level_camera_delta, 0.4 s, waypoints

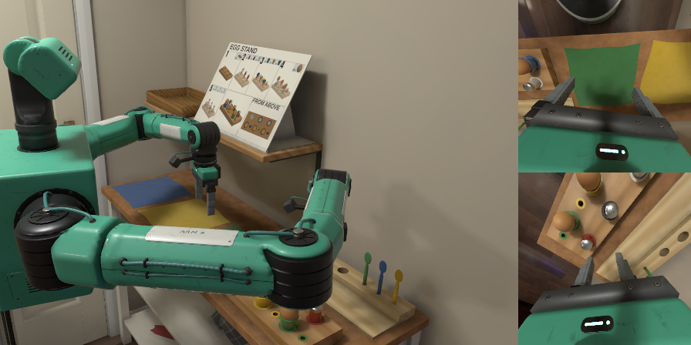R 172 585 928, -1 100 1, 10 0 100, 42. L -143 562 1217, 0 100 0, -39 0 92, 110. Base. Camera 741, 1 35 93, 100 -3 0

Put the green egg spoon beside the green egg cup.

R534499530500535500497 L500500500
